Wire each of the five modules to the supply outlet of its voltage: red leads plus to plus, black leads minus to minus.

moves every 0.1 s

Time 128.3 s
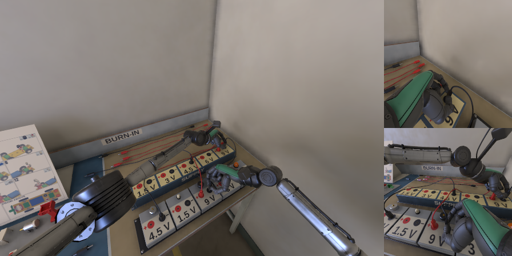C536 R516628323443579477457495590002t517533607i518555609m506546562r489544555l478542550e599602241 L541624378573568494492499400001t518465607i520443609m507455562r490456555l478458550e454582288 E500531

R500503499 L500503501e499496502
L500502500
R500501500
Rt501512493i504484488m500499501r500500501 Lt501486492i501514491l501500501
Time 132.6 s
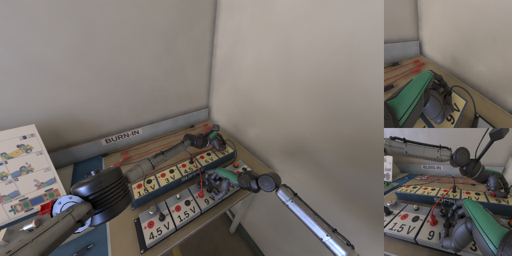C536 R516632323442579480457491590016t518524607i517569608m506543569r490542560l478539554e599602239 L541626378574567495492502400001t517465607i519444609m507455562r490456555l478458551e453580290 E500531

Ri500499500m500500506l500500503
Ri500499500r500500502 Lm500500501
Rr500500502l500500502
Rm500500501
Rr500499502
Rl501500501
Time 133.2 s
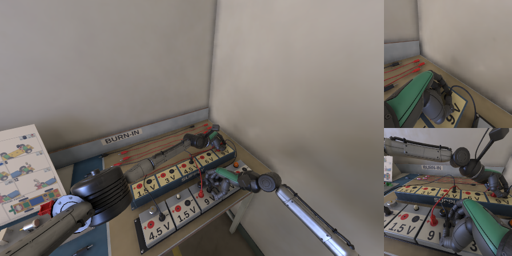C536 R516632323442579480457491590014t517526606i517568608m506543574r490540566l479539559e599602239 L541626378574567495492502400001t517466607i519444609m507455563r490456555l478458551e453580290 E500531

Rl501500501
hold
R499500501 Lt502486493i502513492
Lt502484491i503515490
Lt502482489i503517488
Lt503479488i505519487
Lt503477486i505521485
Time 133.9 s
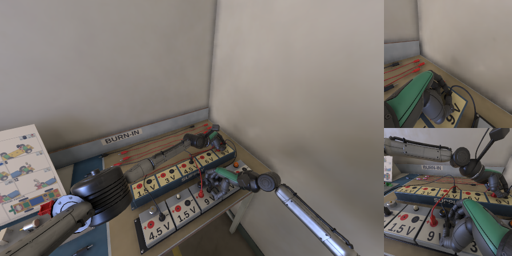C536 R516632323442579480457491590014t517526606i517568608m506543574r490540566l479539559e598603239 L541626378574567495492502400001t517466607i519444609m507455563r490456555l478458551e453580290 E500531

R501492499498500499500t500505500i500495500 Lt503476484i505522483
R501479498493500499500
R501475498491500499500i501495500
R500485499t500502500i501495500
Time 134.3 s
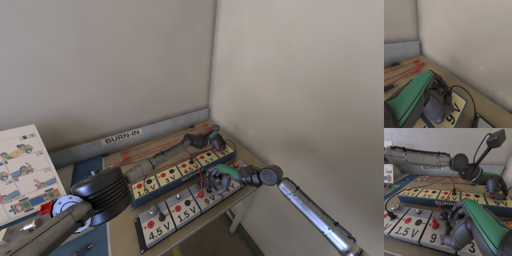C536 R516627323442578475457497590008t517530606i518564608m506543574r490540566l479539559e600601242 L541626378574567495492502400001t517465607i519444609m507455563r490456555l478458551e453579290 E500531

Ri501495500
Rt500502500i500495500
Rt500503500i500495500
Rt500504500i500495500
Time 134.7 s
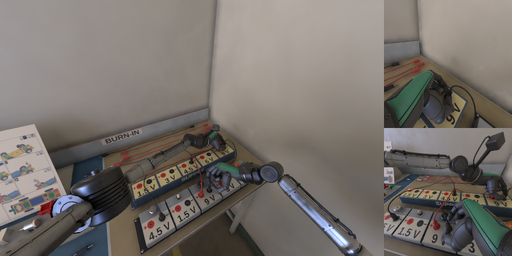C536 R516625322443577473457500590002t517533606i518557608m506543574r490540566l479539559e600601243 L541626378574567495492502400001t517465607i519444609m507455563r490456555l478458551e453580290 E500531

Rt500504500i501495500
Rt500503500i501495499
Rt500503500i501495499
Rt500503500i500495498
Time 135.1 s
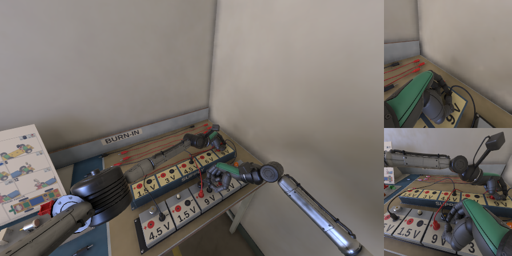C536 R516625322443577473457500590000t517537607i519552609m506543574r490540566l479539559e600601243 L541626378574567495492502400001t517465607i519444609m507455563r490456555l478458551e453580290 E500531

Rt500504500
Rt500505500i500499499
R500501500t500502499
R500503501t501509494i502490493m500500499r500500499l500500499
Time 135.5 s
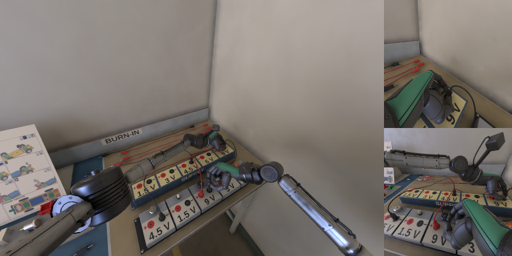C536 R516625322443577473457500590000t517539607i519553609m506543574r490540566l479539559e600601243 L541626378574567495492502400001t517465607i519443609m507455563r490456555l478458551e453580290 E500531

R500504501t503518487i504482486m500500497r500500497l500500497
R500504500t504524481i506477480
R500505500t504524482i505478481m500500497r500500497l501501497
R500507500i505478482m500500497r500500497
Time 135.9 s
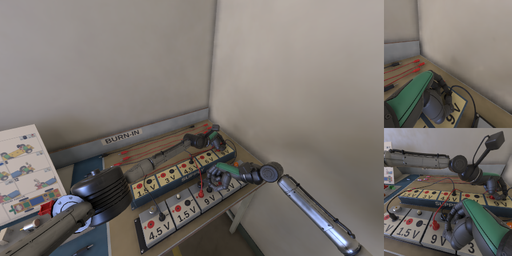C536 R516625323443577473457499590000t518540606i519551607m506544570r490540562l479540555e599601243 L541626378574567495492502400001t517465607i519443609m507455563r490456555l478458551e453580290 E500531

R500509500m500500497l501501498
R501510500m500500497r500500497l500500498
R501510499m500500497l500500498
R500511499m500500497r500501497l500500498
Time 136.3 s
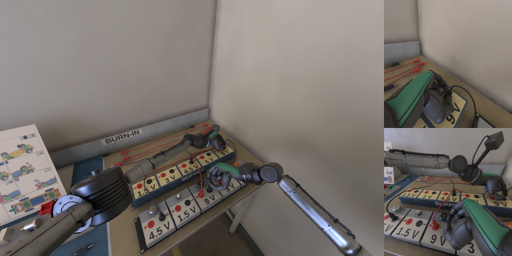C536 R516625323442577474457499590000t518539606i520551607m506544566r490540559l479540553e600601243 L541626378574567495492502400001t517465607i519443609m507455563r490456555l478458551e453580290 E500531

Rm500500497l500501498
Rm500500497r500501498
Rm500501498r500501499l500501499
Rr500501499
hold
R499508499t503521485i504482485
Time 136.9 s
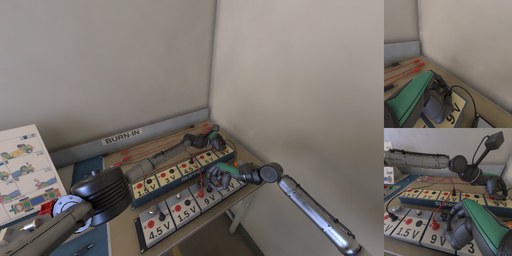C536 R516625323442577474457499590000t518539606i520551607m507545563r490542556l478542551e599601243 L541626378574567495492502400001t517465607i519443609m507455563r490456555l478458551e453580290 E500531

R499504499t501509494i501494494m500499505r500499502l501498502
R499501499t500493500i499511500m500501507r500498507l501497505
R499499500t499487502i497516501m500499510r500499505l501498508
R501497501t499485503i495517501m500500506
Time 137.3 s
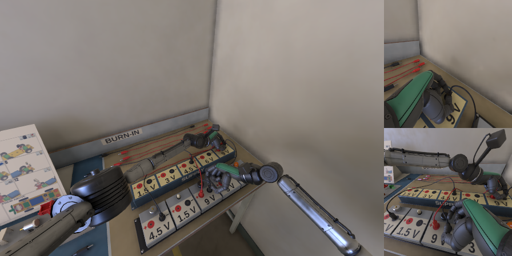C536 R516625323443578473457500590008t518531607i519564607m507544572r490540562l479539558e600601243 L541626378574567495492502400001t517465607i519443609m507455563r490456555l478458551e453580290 E500531

R502497501t499491502i497508501m500499504r500500502
R504498502t500498499i499502500l500500501
R504499502i500499500r500500502
R504499502t500501499r500500502
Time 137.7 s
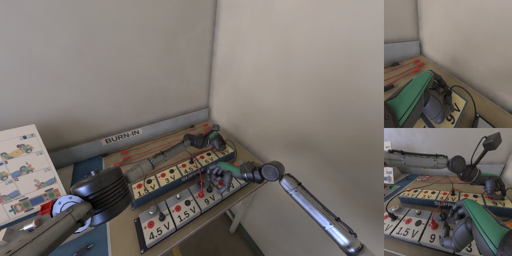C536 R517625323443577473457500590015t517526607i517568608m507543574r490540564l479539559e600601243 L541626378574567495492502400001t517465607i519443609m507455563r490456555l478458551e453580290 E500531

Rr500500502
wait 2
R500501500t500501500i500499500 L500501500t503478485i504521484m500501501r500501501l500501501
Rt500505498i500495498m500500498r500500499l500500499 Lt502489494i502510492m500501505r500500503
Rt500502499i500498499m500500499r499500500l500501500 Lt500502498i499496497m500501506r500502508l501503505
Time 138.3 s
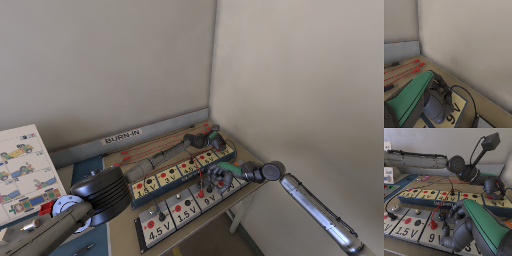C536 R518625323443577473457500590011t517528606i517566607m507543574r490540566l479539559e600600243 L541626378574567495492502400001t518465607i519443609m507456565r490457557l478459551e453580290 E500531

R501498501t501506498i501495498m500500498r500500498l500501498 L500499500t500507500i499491498m500501508r500502506l501502507
R503494502t500498501i500501501m500500501r500500501l500500501 L499493500t500509501i499490499m500502505l501501506
R506488503 L499486500t499506501i499493501m500501504r500500502
R509484504 L500480500t500502500i500498501m500499503r500500502l500500502
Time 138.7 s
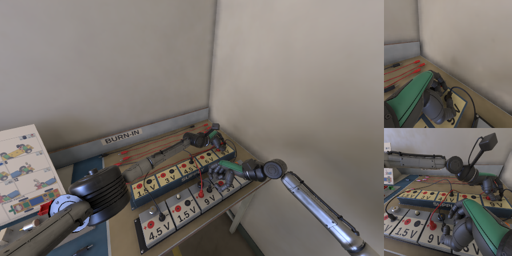C536 R519623324443577473457500590010t517529606i518565607m507543574r490540566l478539559e601600243 L541624378574567495492501400013t518473607i518433607m507458572r490459563l479461558e451579290 E500531

R510480504 L501477500t500499499r500500502
R509475504 L501471500i500501500
R506472503 L501468499r500501501
R503470502 L499468500r500501501e490488506
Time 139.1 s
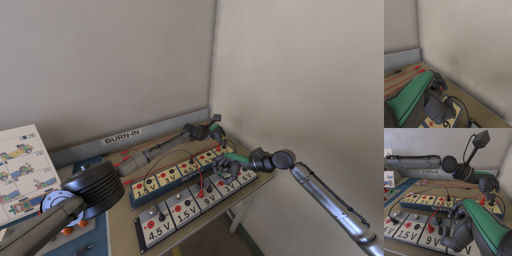C536 R523613326443577473457500590011t517528606i518566607m507543574r490540566l478539560e603597246 L541613378574567495492502400012t518472606i517434608m507456574r490459565l478461560e447576292 E500531

R501473500 L500473500e492488506
R500483500 L500483500e496492503
R500493500
R500498500 L500498500
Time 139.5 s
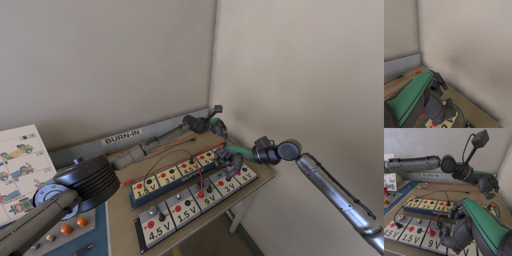C536 R523606326443578473457500590012t517528606i518566607m507543574r490540566l478539560e604595248 L541606378574567495492502400012t518472606i517434608m507456574r490460566l478461560e445573293 E500531

hold
L500499500
hold
R501500500500500499500t499497500i499503500 L500499499t499503500i499497500
R504499503502501496500t499492500i499509500 L496499499500499504500t499509502i499492500
R508498507503502493500t498487503i498514503 L492498498500498508500t498513503i498487503
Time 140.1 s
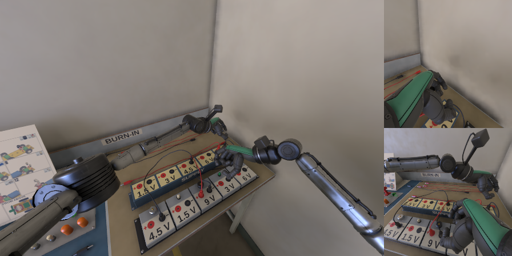C536 R524606326444579474457500590017t517524606i517569607m507543574r490540566l478539560e605595249 L540606378573568495493501400018t517476607i517430608m507456575r490460566l478461560e445573293 E500531

R512497511504502492500t498485511i498516511 L488496498501497511500t497516510i498484511
R516496513503502491500t499486515i499513517 L485496497501497511500t498514514i499486516
R522495518504503490500t502484513i500515512 L481496496500497512500t501516513i500485512
R528494522505503489500t501482507i500513506 L476494495500497514500t501516508i500487506
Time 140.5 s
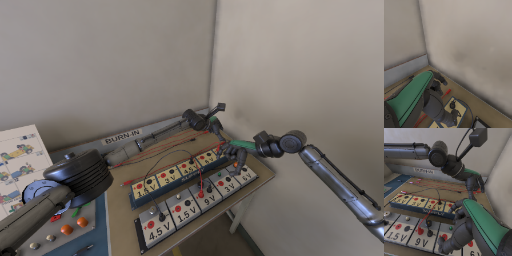C536 R530605332454586480461500592047t516504622i515591624m507543574r490540566l478539560e606592252 L534605377562579499497501400048t515496622i515409624m507456575r490460566l478461560e441570294 E500531

R535493528506503487500t501485501i500515499 L470492495500497516500t501516501i501487500
R539492531506504486500t499491499 L466492493500496517500t499510499i500491498
R539492532506504486500t499495499 L466492493501496517500e482484503
R536493530506504486500 L468493493501496517500
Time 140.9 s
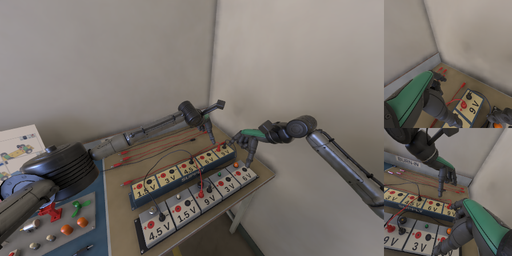C536 R546602345470595489465499594070t516489623i515605624m507543574r490540566l478539560e609586258 L521602374542591502502501400071t515512623i515395624m507456575r490460566l478461560e433565295 E500531

R531494526506504487500 L473493495500497516500t500501500i500499500
R526494521505504488500 L478494495500497515500
R520495516505503489500 L483495496500497514500
R515496511505503490500 L487496497500497513500
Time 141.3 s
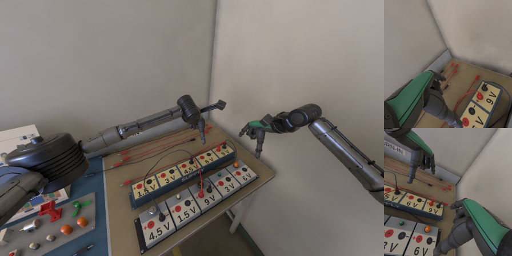C536 R557600355486599498470498595071t515488623i515606623m507543574r490540566l478539560e609582262 L510600372522597504507503400072t515513623i515394624m507456575r490460566l478461560e431560296 E500531

R508498506503502493500
L498499499500500503500
L500500500500500501500
hold
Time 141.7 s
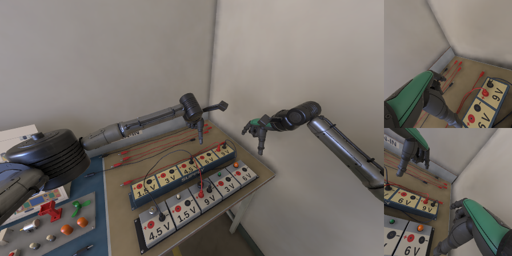C536 R559600356492600501471497596071t515488623i515606623m507543574r490540566l478539560e609581263 L508600372515599504508503400072t515513623i515394624m507456575r490460566l478461560e432559296 E500531

hold
hold
hold
B500500506
B499500520
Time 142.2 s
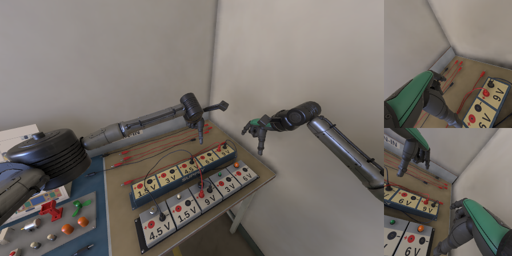C536 R559600356492600501471497596071t515488623i515606623m507543574r490540566l478539560e609581263 L508600372515599504508503400072t515513623i515394624m507456575r490460566l478461560e432559297 E500531

R500500500 B499500538
B498500553
B498500564
B498500570
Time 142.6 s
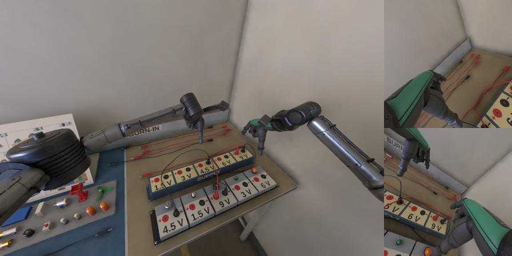C536 R559600356492600500471497596071t515488623i515606623m507543574r490540566l478539560e610581260 L508600372515599504508503400072t515513623i515394624m507456575r490460566l478461560e434559298 E500531

B498499570
B498499563
B498500552
B499500537
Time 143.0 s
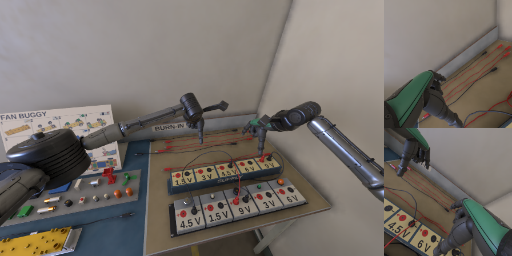C536 R559600356492600500471497596071t515488623i515606623m507543574r490540566l478539560e609581263 L508600372515599504508503400072t515513623i515394624m507456575r490460566l478461560e432559296 E500531

B500500519
hold
hold
hold
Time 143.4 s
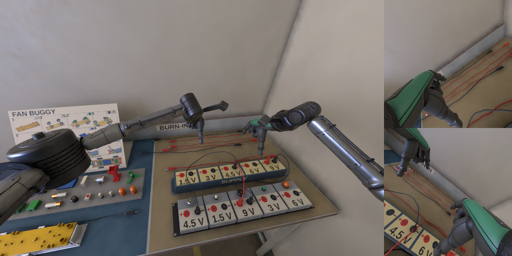C536 R559600356492600500471497596071t515488623i515606623m507543574r490540566l478539560e609581263 L508600372515599504508503400072t515513623i515394624m507456575r490460566l478461560e432559296 E500531

hold
hold
hold
hold
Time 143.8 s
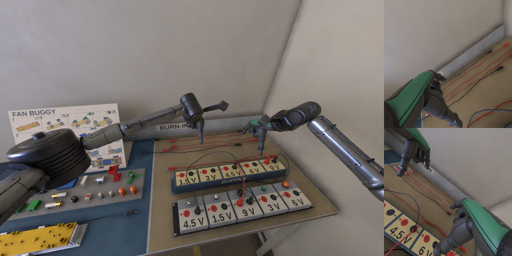C536 R559600356492600501471497596071t515488623i515606623m507543574r490540566l478539560e609581263 L508600372515599504508503400072t515513623i515394624m507456575r490460566l478461560e432559297 E500531

R505502504502501496500 L496502499500499505500
R511505508503502492500 L491505498500498510500
R517507513504503490500 L486507497501497513500
R521509516505503489500 L482509496501497513500
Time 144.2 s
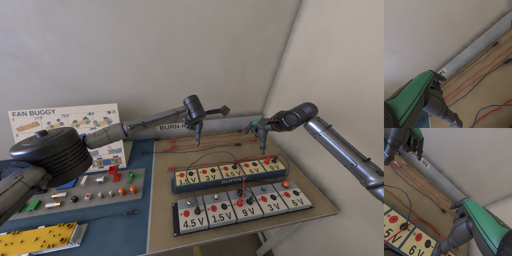C536 R564602359501600504473496596071t515488623i515606623m507543574r490540566l478539560e609581263 L505601371504600505510504401072t515513623i515394624m507456575r490460566l478461560e433558297 E500531

R526510521505503488500 L478510495501497514500
R532511525505503488500 L473511494500496515500
R537511528506504487500 L469512494500496516500
R540513530507504486500 L467514493500496517500e494497499
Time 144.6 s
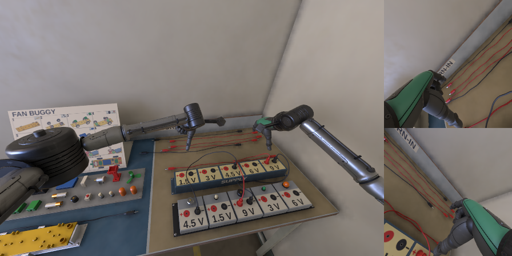C536 R576606370517598511477493597071t515488623i515606623m507543574r490540566l478539560e608580266 L494606369483598505514507401072t515513623i515394624m507456575r490460566l478461560e432557297 E500531

R539518530507504485500 L468518493501496517500
R537523528506504485500 L470522494501496517500
R530529523506504487500 L475528495500497516500
R523531518506503488500 L482530496500497515500
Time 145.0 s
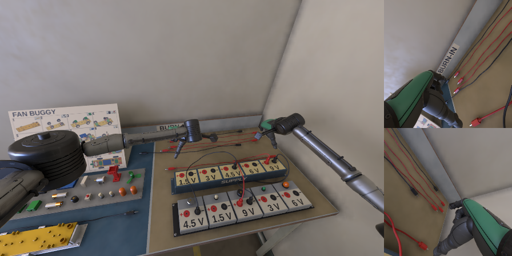C536 R593617383538591518481489598071t515488623i515606623m507543574r490540566l478539560e604581269 L480617366459591504517512402072t515513623i515394624m507456575r490460566l478461560e431559296 E500531

R514530511505502490500 L489530497501497512500
R509526507504502492500 L493525498501498509500
R504523503 L496522499500499505500
R502518501 L498517499e506505500
